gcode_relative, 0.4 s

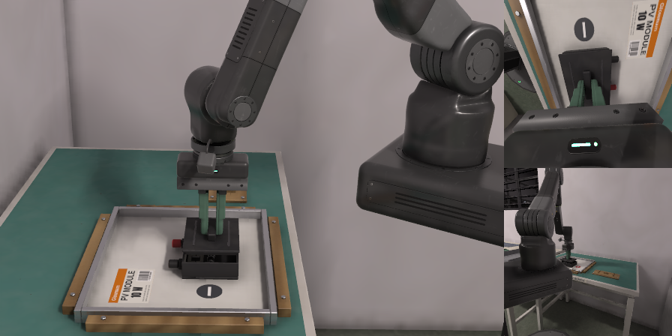R 335 324 802, 0 0 -100, 83 55 0, 13. Camera -232 1139 1299, 48 -80 -37, -85 -53 3

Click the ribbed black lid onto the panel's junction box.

G91 G1 X0.4 Y-0.1 Z-12.7 A0.0 B0.0 C0.0 S0.0
